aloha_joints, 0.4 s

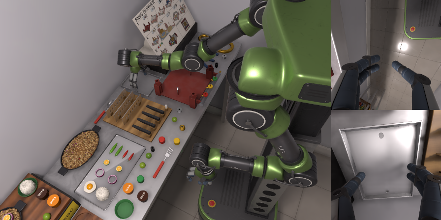R joints -4 38 50 -39 -99 -77, 670 -243 884, 1 0 -100, 20 98 0, 94, tips 0 -56 146, 12 55 147, -12 55 147. L joints 2 -39 128 -6 -107 -11, 228 232 831, 36 -2 -93, -92 15 -35, 26, tips 0 22 145, 12 -21 146, -12 -21 146. Torso joints 685. Base. Camera 114 696 2011, 25 -54 -80, -95 -30 -9
[0.037, -0.688, 2.227, -0.097, -1.861, -0.195, 0.21, 0.000, 0.022, 0.145, 0.012, -0.021, 0.146, -0.012, -0.021, 0.146, -0.078, 0.664, 0.881, -0.674, -1.721, -1.335, 0.74, 0.000, -0.056, 0.146, 0.012, 0.055, 0.147, -0.012, 0.055, 0.147, 0.685, 0.000, 0.000, 0.000]

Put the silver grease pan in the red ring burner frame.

[0.037, -0.688, 2.227, -0.097, -1.861, -0.195, 0.21, 0.000, 0.022, 0.145, 0.012, -0.022, 0.146, -0.012, -0.022, 0.146, -0.075, 0.674, 0.825, -0.669, -1.696, -1.309, 0.74, 0.000, -0.056, 0.146, 0.012, 0.055, 0.146, -0.012, 0.055, 0.147, 0.685, 0.000, 0.000, 0.000]
